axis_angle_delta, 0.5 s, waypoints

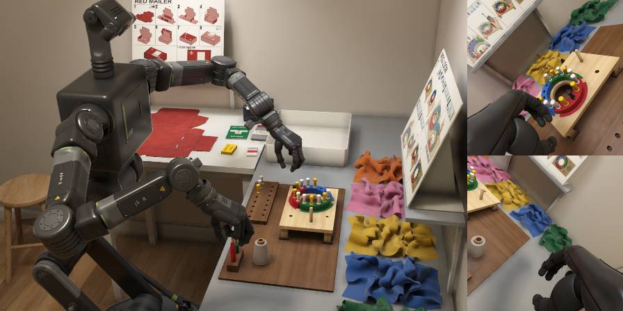R 456 -351 210, 0 0 -100, 98 18 0, 30, tips 15 24 124, 23 69 126, 6 69 125, -10 40 66, -21 39 59. L 516 180 136, 3 0 -100, -94 35 -3, 22, tips 15 -28 124, 24 -65 125, 6 -66 125, -10 -41 65, -22 -39 59. Base. Camera 767 -1459 1039, -23 86 -46, 97 23 -5

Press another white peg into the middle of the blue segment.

right position: 0.0 0.0 0.0; gripper: 2.9; thumb: 0.0 0.0 0.0; middle: 0.0 -0.1 0.0; ring: 0.0 0.0 0.0; little: -0.1 0.0 0.0
left position: -9.9 2.9 -3.9; rotation: 0.00 0.06 1.00 23.7; gripper: 2.2; thumb: 0.0 0.0 0.0; index: 0.1 0.0 0.0; middle: 0.0 0.0 0.0; ring: 0.0 0.0 0.0; little: 0.0 0.0 0.0
base: 0.0 0.0 0.0
